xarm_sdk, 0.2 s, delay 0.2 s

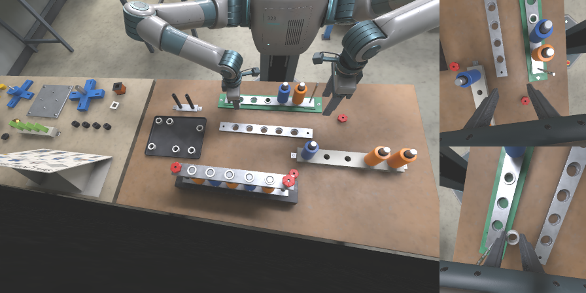R 446 -174 67, -10 -1 -100, 99 13 -10, 31. L 498 165 177, -1 -2 -100, -100 -1 1, 68. Base. Camera 964 -33 844, -36 -21 -91, -17 97 -16
right.set_servo_cartesian([446.0, -173.6, 67.3, -174.4, 0.0, 97.4])
right.set_gripper_position(205)
left.set_servo_cartesian([497.9, 165.2, 176.7, 179.5, -1.1, -89.3])
left.set_gripper_position(451)
base.move(0.0, 0.0, 0.0)

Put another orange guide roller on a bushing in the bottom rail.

right.set_servo_cartesian([397.7, -104.6, 54.7, -172.3, 0.2, 91.0])
right.set_gripper_position(141)
left.set_servo_cartesian([571.7, 267.6, 171.9, 179.9, -0.4, -89.3])
base.move(-0.2, -0.2, 0.0)
